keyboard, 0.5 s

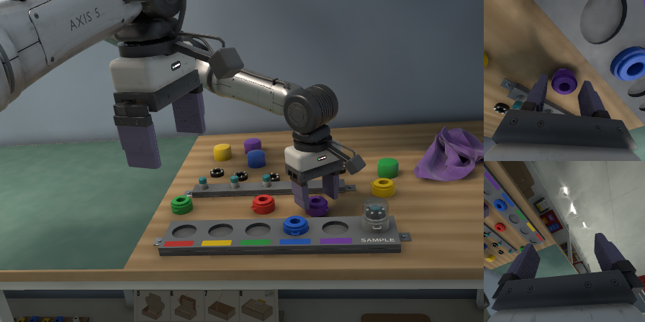R -110 208 554, 0 100 0, -41 0 -91, 94. L 89 465 852, 0 100 0, -90 0 -44, 54. Base. Camera 500, -5 41 91, 99 11 0

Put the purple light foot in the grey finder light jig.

L> f9
